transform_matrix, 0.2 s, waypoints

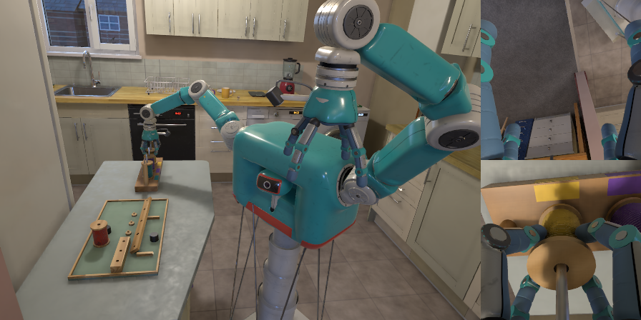R 172 -786 95, 1 -2 -100, 99 15 0, 38, tips 0 -25 122, 26 0 122, 0 26 122, -25 0 122. L 373 339 504, 0 0 -100, 0 -100 0, 126, tips 0 73 123, 73 0 123, 0 -73 123, -73 0 123. Base. Camera 783 601 703, -61 -69 -39, -76 64 5
right matrix: -0.153 0.988 0.007 0.172 0.988 0.153 -0.015 -0.786 -0.016 0.004 -1.000 0.095; gripper: 0.038; thumb: 0.000 -0.025 0.122; index: 0.026 0.000 0.122; middle: 0.000 0.026 0.122; ring: -0.025 0.000 0.122
left matrix: 1.000 0.000 -0.004 0.373 0.000 -1.000 0.001 0.339 -0.004 -0.001 -1.000 0.504; gripper: 0.126; thumb: 0.000 0.073 0.123; index: 0.073 0.000 0.123; middle: 0.000 -0.073 0.123; ring: -0.073 0.000 0.123
base: 0.000 0.000 0.000

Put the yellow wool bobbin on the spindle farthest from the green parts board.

right matrix: -0.153 0.988 0.006 0.172 0.988 0.154 -0.013 -0.785 -0.014 0.004 -1.000 0.095; gripper: 0.025; thumb: 0.000 -0.026 0.123; ring: -0.026 0.000 0.122
left matrix: 1.000 0.000 -0.004 0.374 0.000 -1.000 0.002 0.339 -0.004 -0.002 -1.000 0.504
